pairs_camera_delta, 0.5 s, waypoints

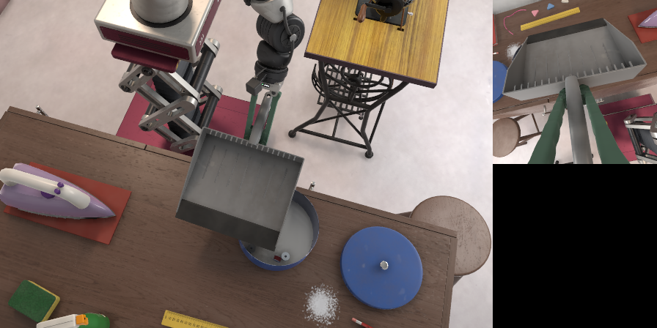R 23 -62 950, -17 78 60, -94 -30 13, 17. Camera 1038, 0 -38 -92

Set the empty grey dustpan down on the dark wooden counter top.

position x=-150 y=+72 z=+28 rotation rx=-7.7 ry=-3.6 rz=-1.1 grip=-17
